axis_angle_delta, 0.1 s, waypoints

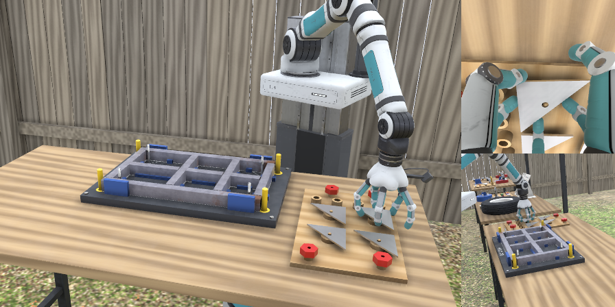R 422 471 12, 0 0 -100, 88 -48 0, 75, tips 0 -37 146, 70 -23 147, 27 36 147, -31 43 146, -35 -12 146. Base. Camera 1562 786 597, -76 -55 -35, -59 80 2

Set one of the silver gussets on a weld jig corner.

position: 0.0 0.0 -0.2; rotation: 0.27 0.59 0.76 0.7; gripper: 6.1; thumb: 0.0 0.6 -0.2; index: 0.0 0.0 0.0; middle: 0.0 -0.1 0.0; ring: 0.2 -0.9 -0.1; little: 0.5 0.2 -0.2
base: 0.0 0.0 0.0
